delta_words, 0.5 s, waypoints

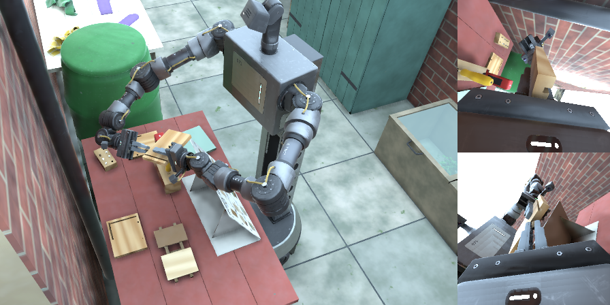R -272 1266 1111, 83 -27 -49, -20 68 -71, 6. L -221 1251 1082, -83 26 50, -23 -96 14, 15. Base. Camera 1576, 3 75 66, 100 -4 0

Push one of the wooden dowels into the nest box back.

R left 3 down 1 away 2 tipaway 0 open 15 L left 3 away 2 tipaway 0 close 15 B500500500
